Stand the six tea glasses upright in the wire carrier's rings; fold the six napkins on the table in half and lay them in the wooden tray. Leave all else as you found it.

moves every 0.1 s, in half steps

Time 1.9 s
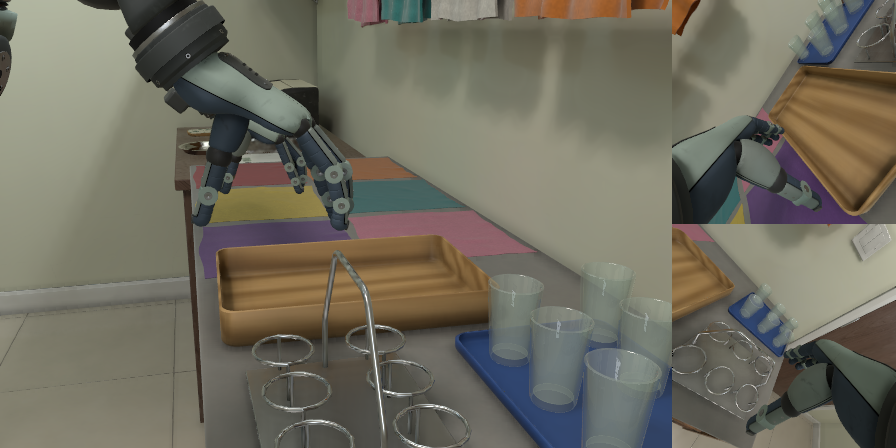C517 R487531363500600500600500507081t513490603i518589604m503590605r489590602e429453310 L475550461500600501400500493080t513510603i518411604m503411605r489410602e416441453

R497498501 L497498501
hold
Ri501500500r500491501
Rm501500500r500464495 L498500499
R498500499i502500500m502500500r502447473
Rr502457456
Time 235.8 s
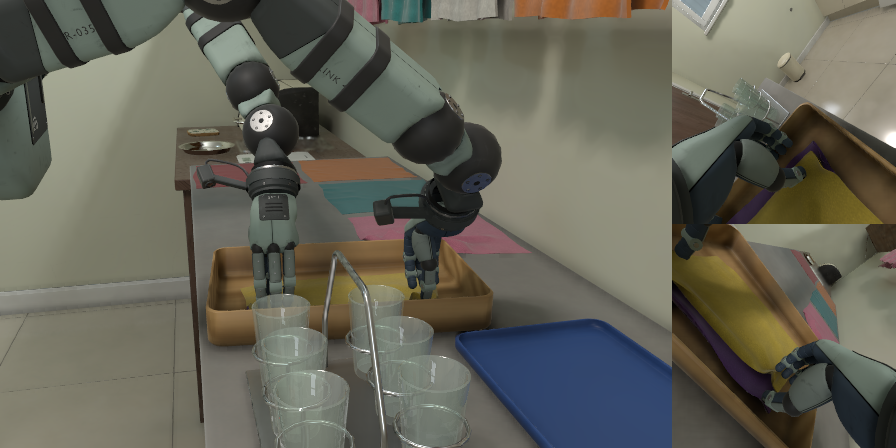C517 R525574430500600500485500599029t513518604i518560605m504560605r489560602e476486385 L480574425499600500486500599029t512481604i518440605m503440605r490440602e445482494

R499482495 L499482495
R496478495 L499478495
R497472498 L498472499
R496468502 L498468503
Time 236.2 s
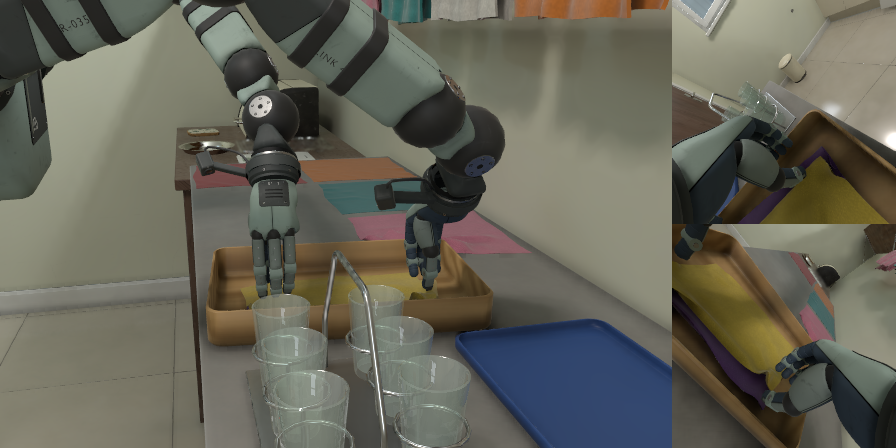C517 R525570429500600500485500599029t513518604i518560605m504560605r489560602e475483383 L480570423500600500486500599029t512481604i518440605m503440605r490440602e444479493

R497464510 L497462510
R496458514e492482498 L496458514
R495454520e491480499 L495456520
R494456522e492482505 L493458524
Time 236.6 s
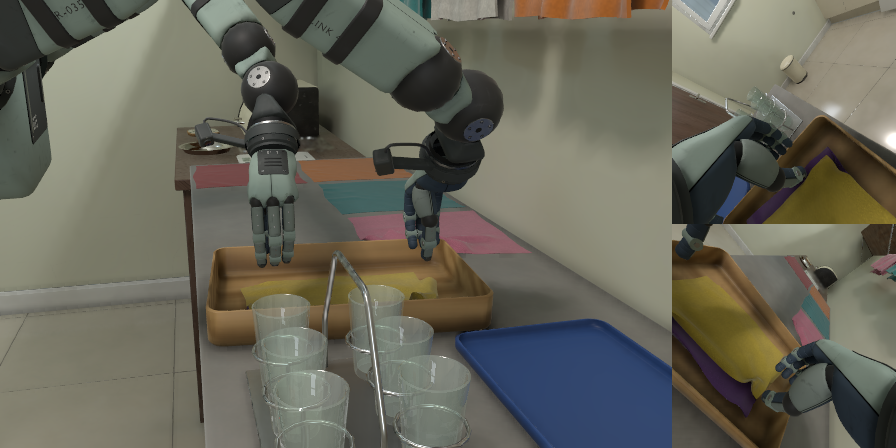C517 R525560432500600500485500599029t513518604i518560605m504560605r489560602e473478383 L480560427500600500486500599029t512481604i518440605m503440605r490440602e441473496

R495472516e496492507 L493472515
R496488507
hold
hold
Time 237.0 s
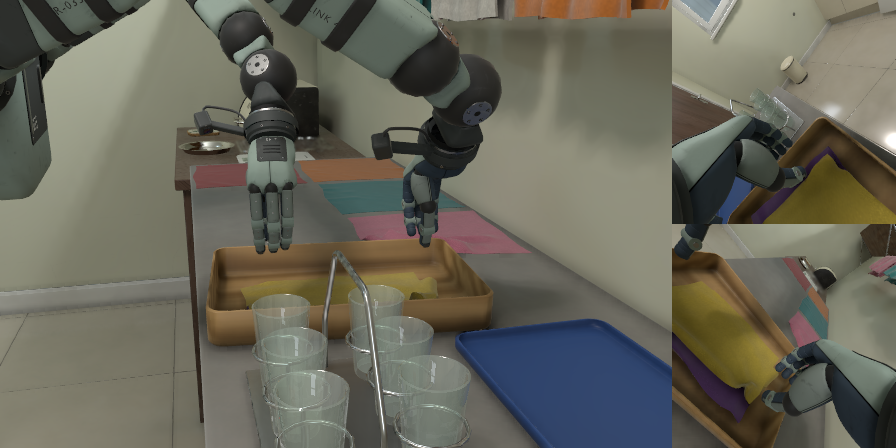C517 R525558433500600500485500599029t513518604i518560605m504560605r489560602e473476384 L480558428500600500486500599028t512481604i518440605m503440605r490440602e440471498

hold
hold
R495498504 L497498505
R495498504 L497498505
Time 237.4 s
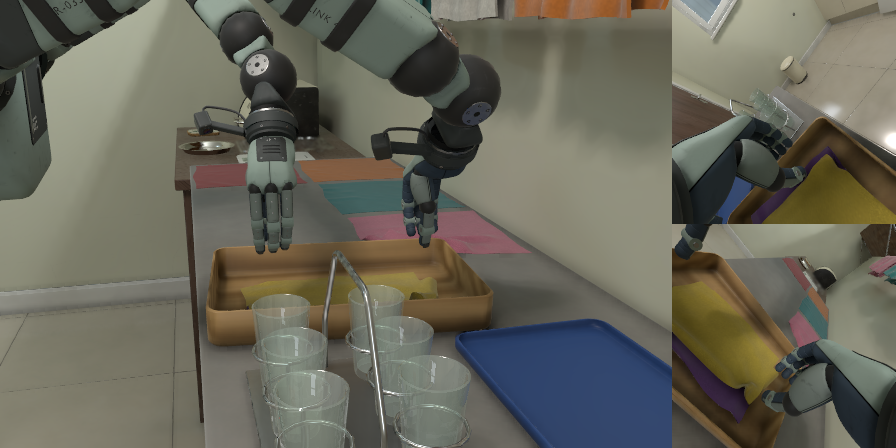C517 R525558433500600500485500599029t513518604i518560605m504560605r489560602e473476384 L480558428499600500486500599028t512481604i518440605m503440605r490440602e440471498

hold
R496498502
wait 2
R496502507
R493508512
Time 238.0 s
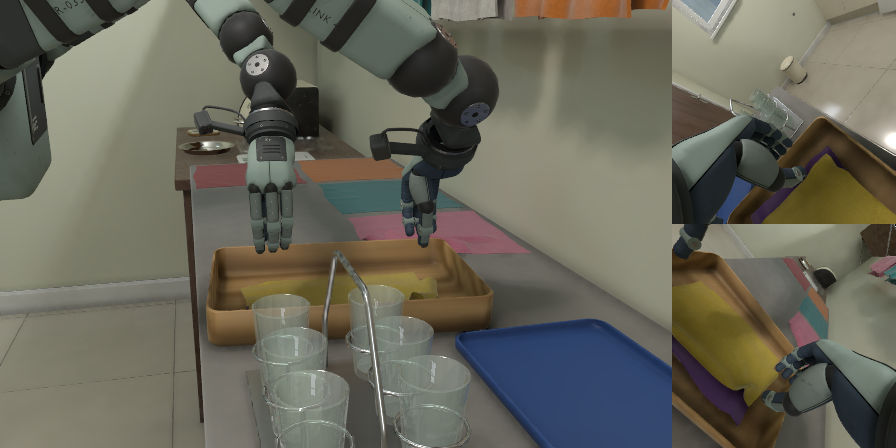C517 R524559434500600500485500599029t513518604i518560605m504560605r489560602e473476384 L479558428499600500486500599028t512481604i518440605m503440605r490440602e440471498

R491514518500502500500
R491518523
R488526528
R487532529
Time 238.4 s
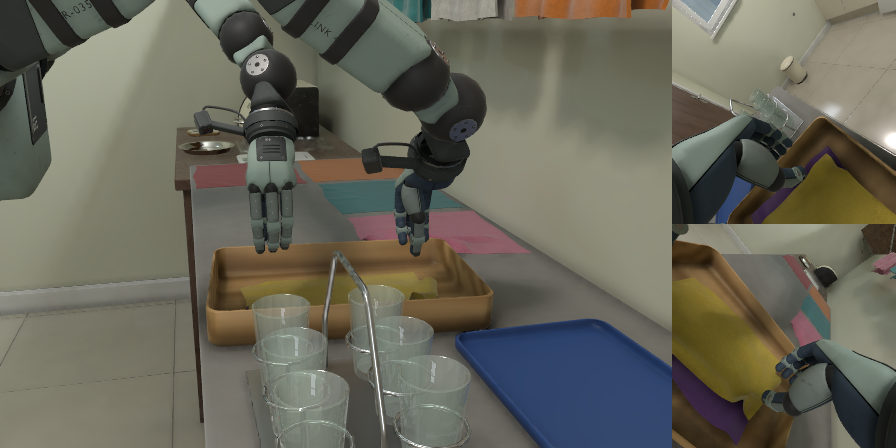C517 R522564439500600500486500599029t513518604i518560605m504560605r489560602e474478387 L479558428499600500486500599028t512481604i518440605m503440605r490440602e440471498

R487538525
R490540520500502500500
R493538512
R495532504
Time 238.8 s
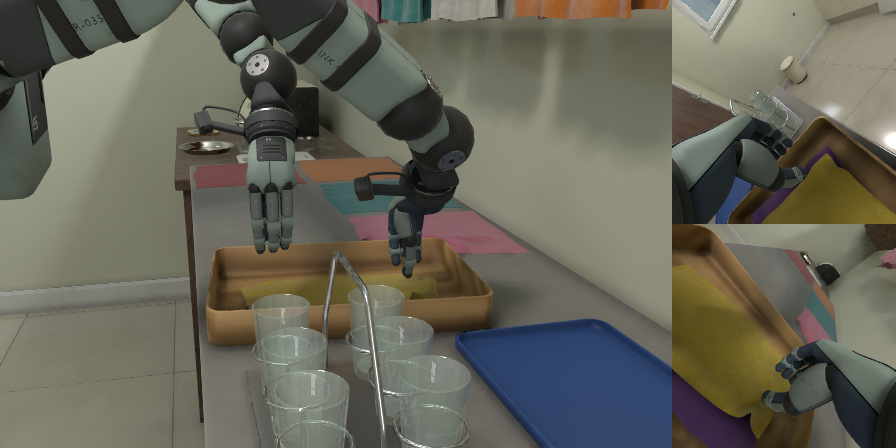C517 R521572443500600500487500599029t513518604i518560605m504560605r489560602e476482390 L480558428499600500486500599028t512481604i518440605m503440605r490440602e440471498

R497524501
R497516501
R497506501
hold
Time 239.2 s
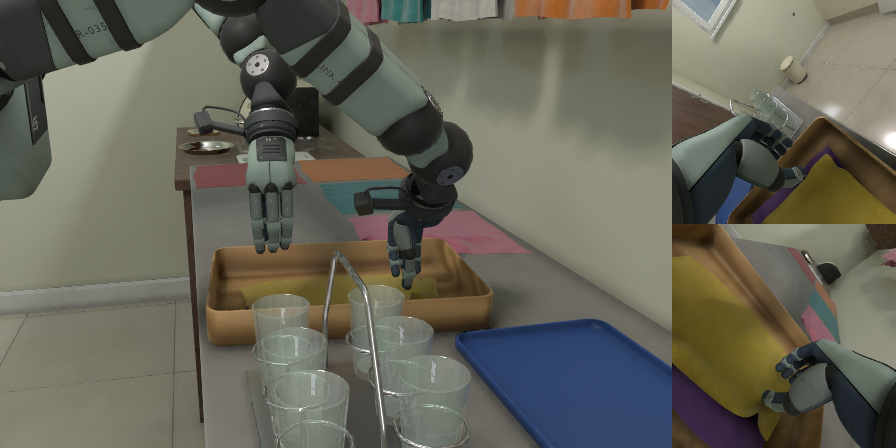C517 R521575443500600500487500599029t513518604i518560605m504560605r489560602e477485390 L479558428499600500486500599028t512481604i518440605m503440605r490440602e440471498

hold
hold
hold
R500498500
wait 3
R497500501
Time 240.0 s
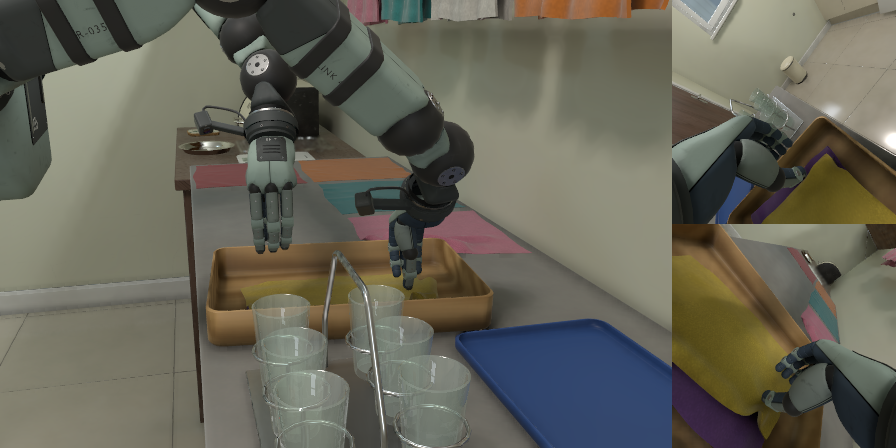C517 R521575442500600500487500599029t513518604i518560605m504560605r489560602e477485390 L480558428499600500486500599028t512481604i518440605m503440605r490440602e440471498

R497504501
R497506501
R496506502
R496506502
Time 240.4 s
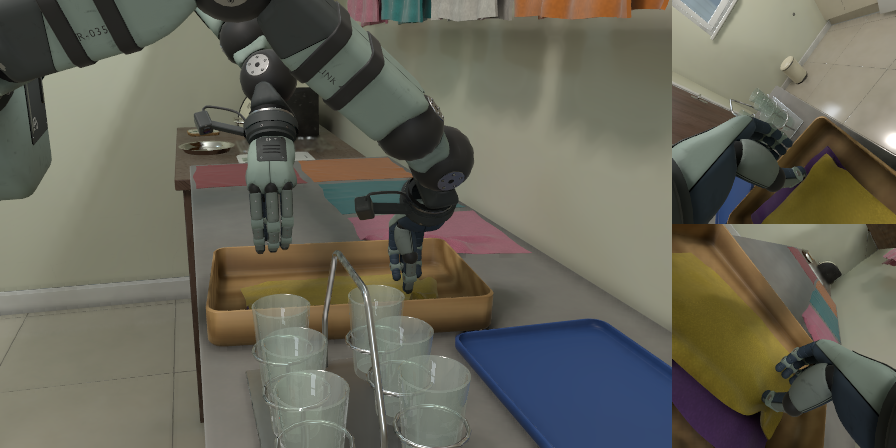C517 R521577442500600500487500599029t513518604i518560605m504560605r489560602e477486391 L480558428499600500486500599028t512481604i518440605m503440605r490440602e440471498

R497506501500498500500
R497506501
R496506502
R496506502
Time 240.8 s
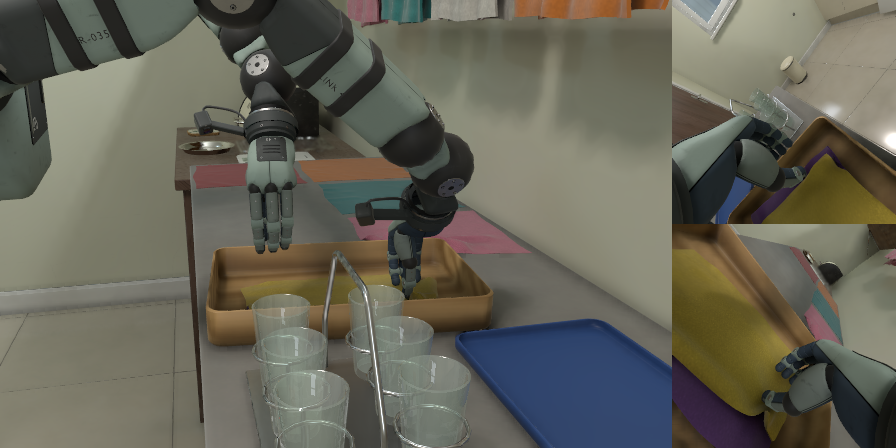C517 R521579443500600500486500599029t513518604i518560605m504560605r489560602e478487391 L480558428499600500486500599028t512481604i518440605m503440605r490440602e440471498

R497506501
R497506501
R497506501
R497506501
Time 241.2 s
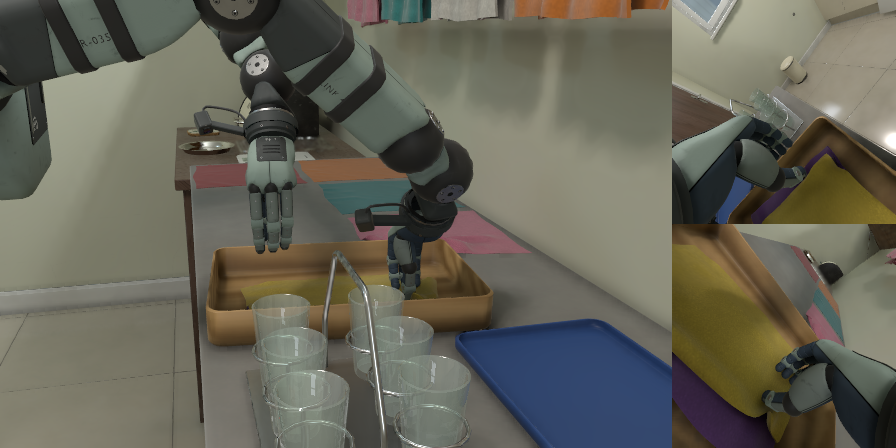C517 R521580443500600500486500599029t513518604i518560605m504560605r489560602e478488391 L479558428499600500486500599028t512481604i518440605m503440605r490440602e440471498

R497498501
hold
hold
hold
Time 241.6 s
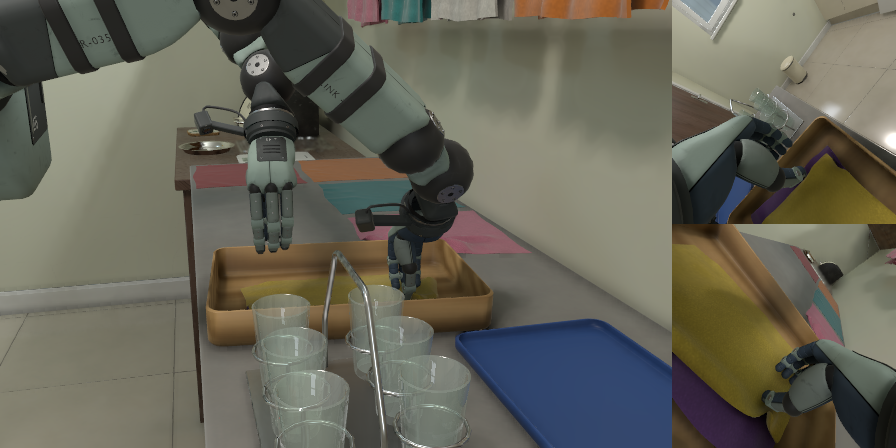C517 R521580443500600500486500599029t513518604i518560605m504560605r489560602e478488391 L480558428499600500486500599028t512481604i518440605m503440605r490440602e440471498

hold
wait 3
R499500497
R501500494
R502500489498500499500
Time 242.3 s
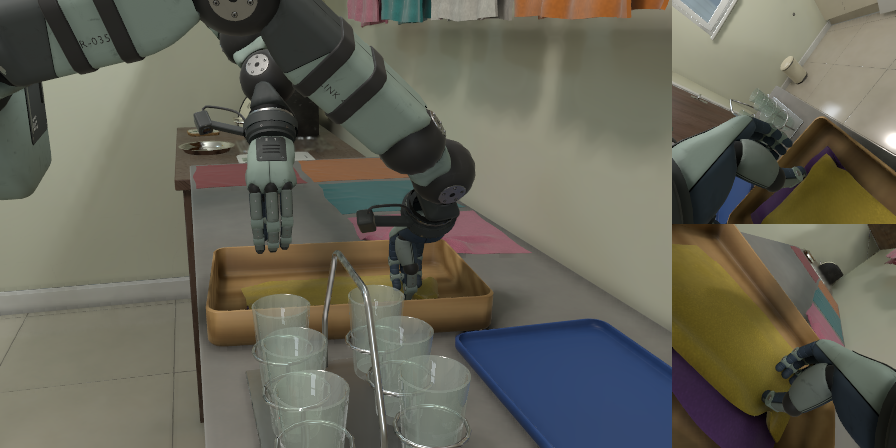C517 R522580442500600500486500599029t513518604i518560606m504560605r489560602e478489391 L479558428499600500486500599028t512481604i518440605m503440605r490440602e440471498

R502500489i500499499
R502500489
R502500489
R503498490i500501500
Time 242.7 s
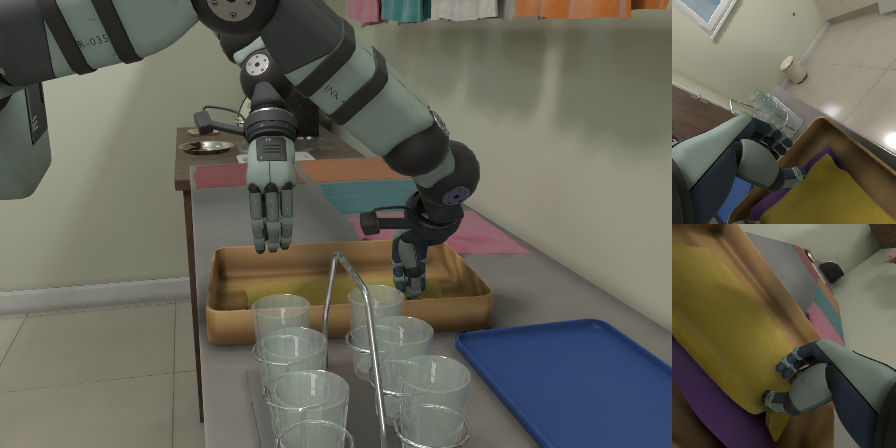C517 R523580439500600500486500599028t513519604i518559605m504560605r489560602e478489390 L479558428499600500486500599028t512481604i518440605m503440605r490440602e440471498

R503500490t500505499i500499500m500499500r500496500
R502500489t501511498i500496500m500497500
R502498489t501515497i500493499m500496499
R502498489t501510498r500497500
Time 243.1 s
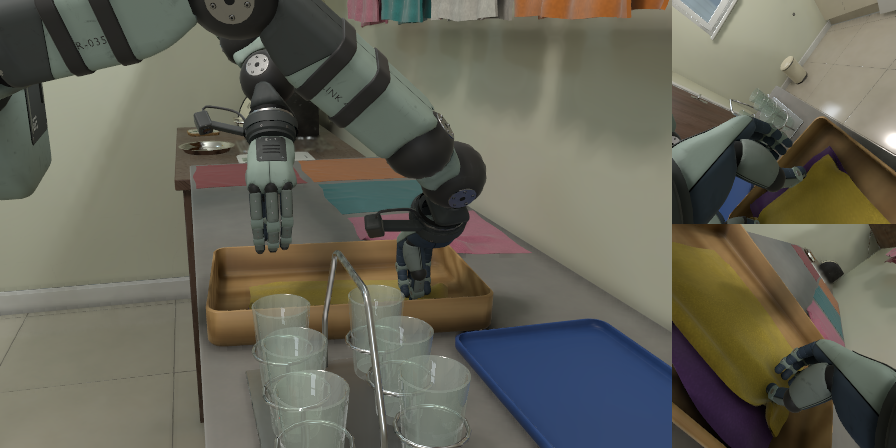C517 R524580437500600500486500599016t514528603i518556604m504558605r489556602e478489389 L479558428499600500486500599028t512481604i518440605m503440605r490440602e440471498

R502500492t500503500i500497500m500497500r500497500
R501498494t499497501r500496500
R499498497t499496502i500501501
Rt499496501r500497500
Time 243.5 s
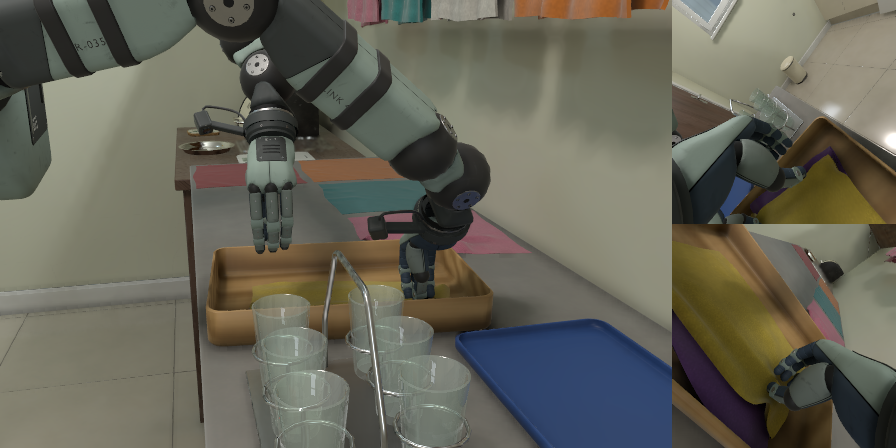C517 R524580436500600500486500599013t513528603i518554605m504555605r489552602e478490388 L479558428499600500486500599028t512481604i518440605m503440605r490440602e440471498

hold
Rm500499500r500498500
R497498501t500498501
R496490502t500498501
R496478502
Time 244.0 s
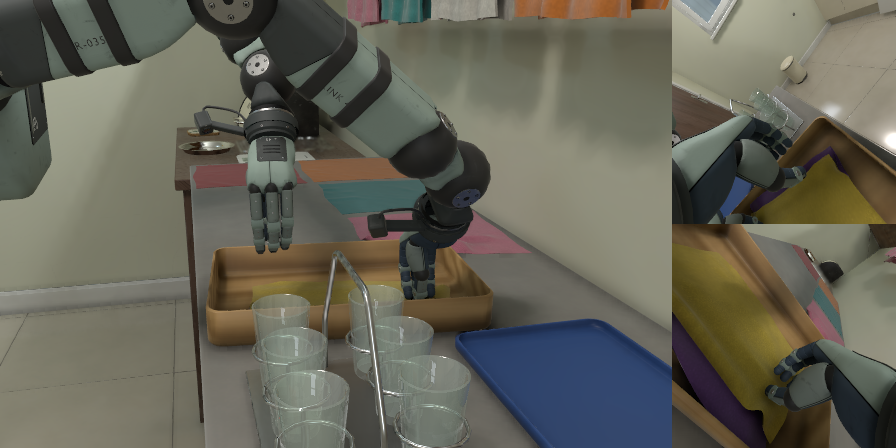C517 R524579436500600500486500599016t513526604i518554605m504554605r489550602e478489388 L480558428499600500486500599028t512481604i518440605m503440605r490440602e440471498

R497460505i500501500
R496448507t500496500i500503500m500503500r500508500
R495442509501500498500t500494500i500505500m500506500
R495442509r500508500
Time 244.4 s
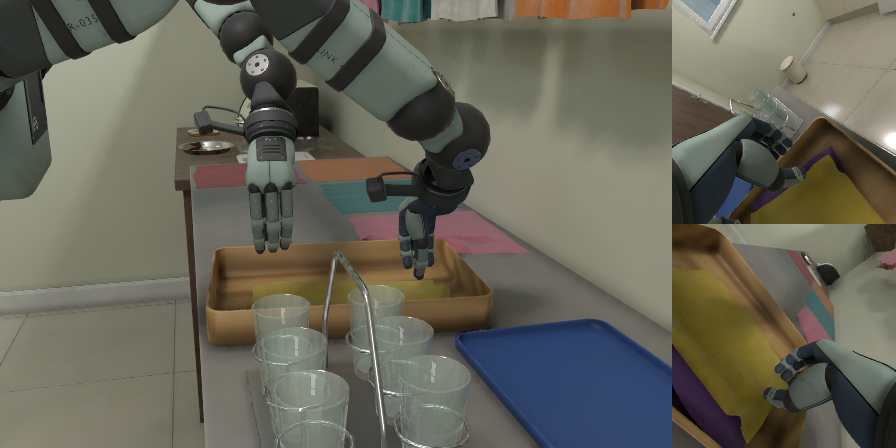C517 R524568437501600500486500599024t513521604i518558605m504558605r489556602e476483387 L479558428499600500486500599028t512481604i518440605m503440605r490440602e440471498

R496452507r500505500
R497464505
R496478502
hold
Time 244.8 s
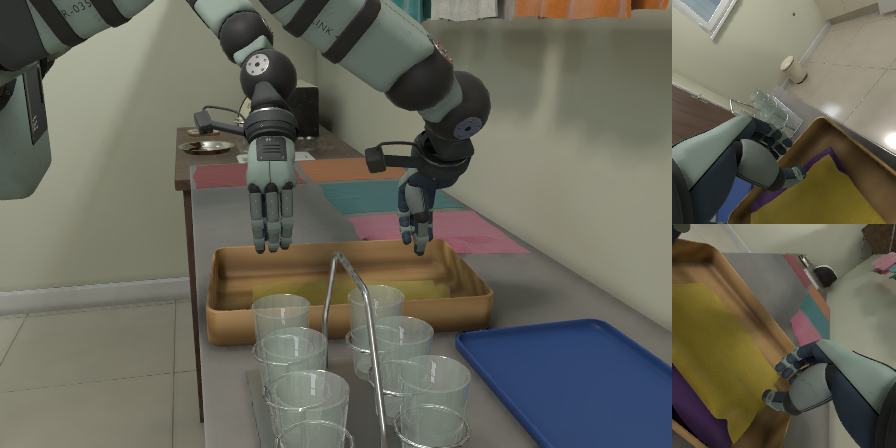C517 R524562438501600500486500599027t513520604i518559605m504560605r489560602e474478387 L480558428499600500486500599028t512481604i518440605m503440605r490440602e440471498

hold
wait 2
Lt500505501i500494501m500497501r500503499
Lt500515502i501483502m501488502r500514491
Lt500523500i502478500m501478501r501526474
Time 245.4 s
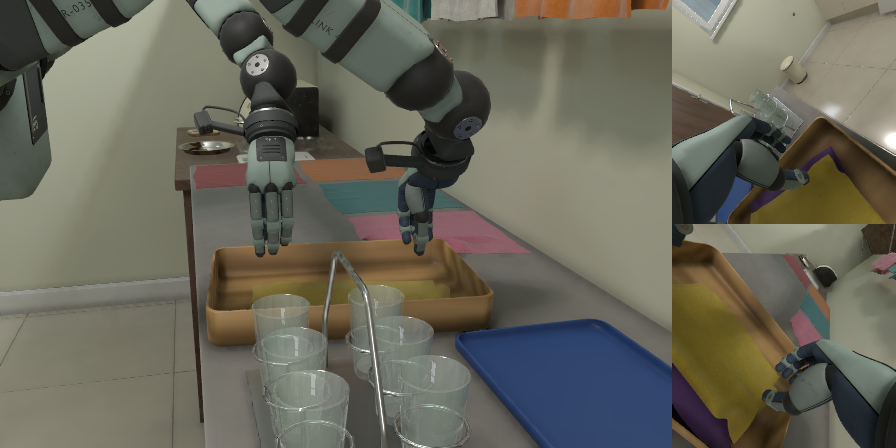C517 R524562437501600500486500599027t513520604i518559605m504560605r489560602e474478387 L479558428499600500486500599040t512487606i518433607m503436606r490445600e440471498

Lt500523498i502481498m502475499r502523460
Lt500516497i501487497m501482498r501511467
Lr501502482
Lr501501494
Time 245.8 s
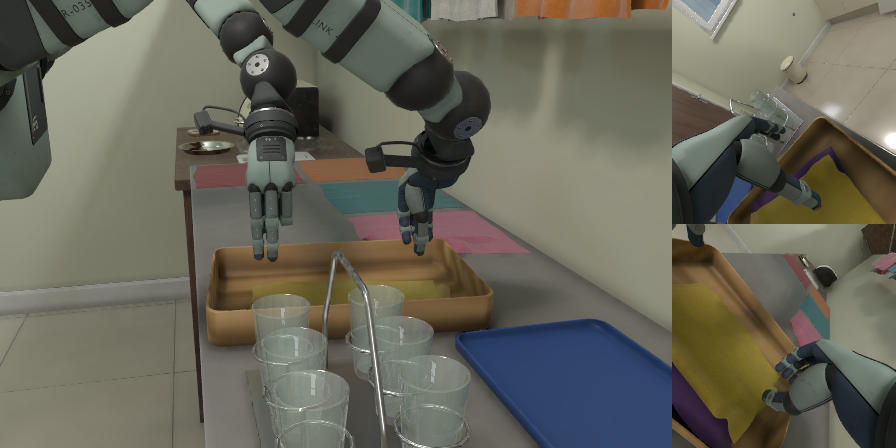C517 R524562437501600500486500599027t513520604i518559605m504560605r489560602e474478387 L479558428499600500486500599080t512510603i520412605m505411605r492467559e440471498

Lr500499496
Ri500501501m500500501
Rt500494501i500507502m500503501r500497499
Rt500484502i501517502m500512502r501485491
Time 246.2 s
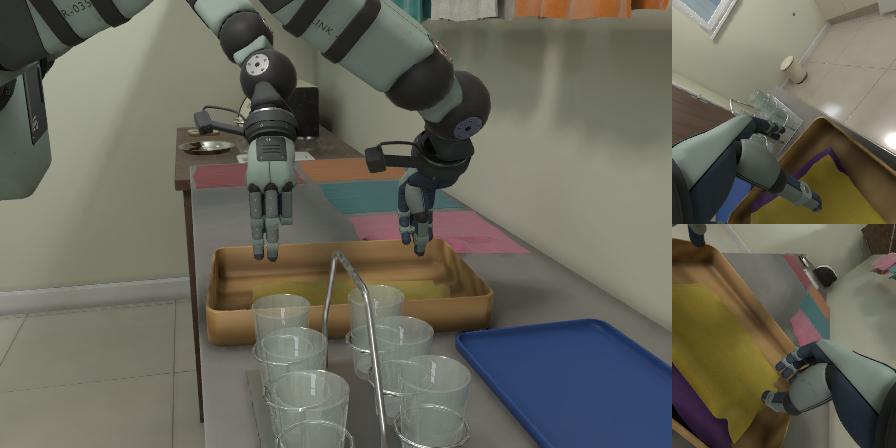C517 R524562437501600500486500599030t513518604i518562606m504561605r489560602e474478387 L479558428499600500486500599080t512511603i520411604m505411605r491466555e440471498

Rt500477500i502522500m501522501r502475475
Rt500476498i502520498m502525499r502477462
Ri501514497r501490465
Rr501498481
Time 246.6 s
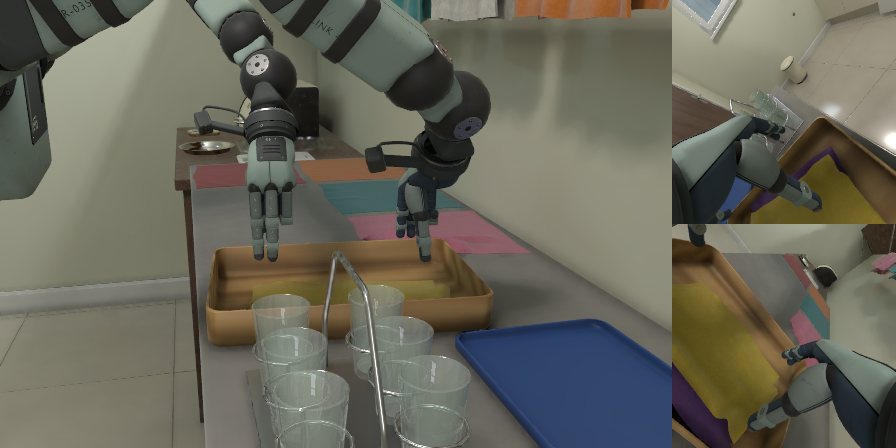C517 R524562437501600500486500599081t512492604i520586605m505586606r491533564e474478387 L479558428499600500486500599080t512511603i520411604m505411605r491466555e440471498

Ri500503499r500501492
Rm500501500r500500496
R498498503500502500500t500506501i500497501m500497500 L499498506t500497501i500505501m500503500
R498498508500504500500t500510501i500493501m500493500r500500499 L502500515500496500500t500494501i500509501m500507500
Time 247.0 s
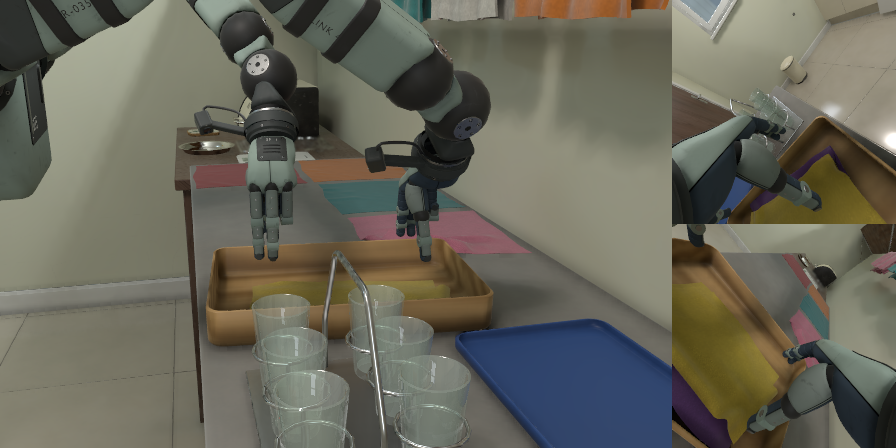C517 R524562438501600500487500599081t513493604i520587605m505587605r491534555e474478387 L480558429499600500485500599080t512509604i520415605m505413605r491466555e440471499

R495498511500506500500t500512501i500490501m500490500 L507500527500492500500t500491501i500511500m500510500
R497498517500508500500t500512500i500490500m500489500 L512500542500490500500t500490500i500510500m500511500
R496500521500512500500t500511500i500490500m500489500 L515502556500486500500t500490500i500510500m500511500
R494502525500514500500t500511500i500490500m500489500 L521504569500482500500t500489500i500510500m500511500
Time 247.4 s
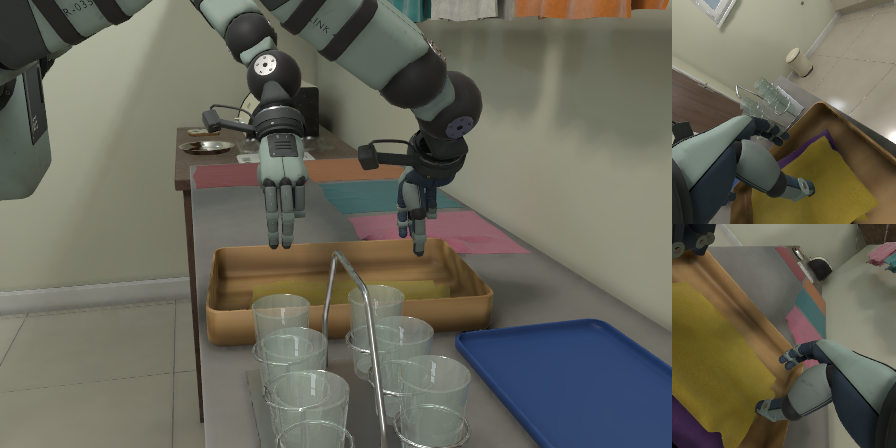C517 R523562441500600500494500600054t513508605i520574606m505574605r491534556e474477388 L483559439499600500476500597057t512497604i520428605m505426605r491466555e439470504

R495500527500516500500t500511500i500489500m500489500 L526504577501480498500t500489500i500511500m500511500
R494498529500518500500t500512500i500490500m500489500 L525502578501480498500t500488500i500511500m501511500
R494498529500518500500t500511500i500490500m500489500 L525502578500480500500t500489500i500511500m501511500
R496498530500518500500t500510500i500489500m500489500 L524504580500480500500t500490500i500511500m500511500
